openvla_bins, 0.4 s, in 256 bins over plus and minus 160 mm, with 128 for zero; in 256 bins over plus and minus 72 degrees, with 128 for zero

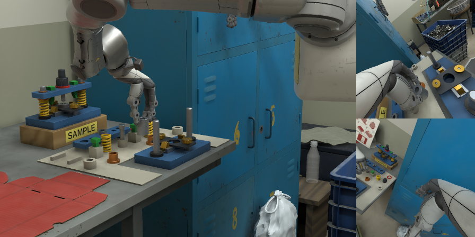R 210 -289 1754, 8 99 10, -84 1 54, 104, tips 9 -10 133, 25 112 135, 7 113 135, -11 113 131. L -94 -2 1553, 1 97 25, -53 21 -82, 23, tips 15 -30 134, 26 -70 135, 7 -69 135, -11 -44 65. Camera 466, -1 -97 -25

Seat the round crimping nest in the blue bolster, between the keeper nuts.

128 128 128 128 128 128 255 128 128 128 128 128 128 128 128 128 128 128 128 172 104 98 127 78 116 19 128 126 127 128 130 128 128 129 128 128 127 126
